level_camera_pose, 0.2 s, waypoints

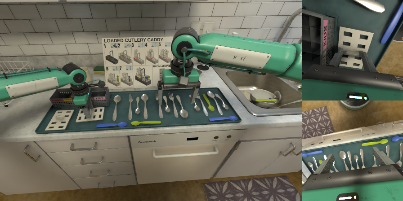R 94 345 391, 0 100 0, -100 0 -7, 110. L -302 496 481, 0 100 0, 14 0 -99, 54. Base. Head -3 41. Camera 1446, 0 66 75, 100 0 0
R523586348500600500400500493110 L424624370500600500514500401054 B500500500 E500500

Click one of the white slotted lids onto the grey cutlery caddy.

L425625370500600500514501401054
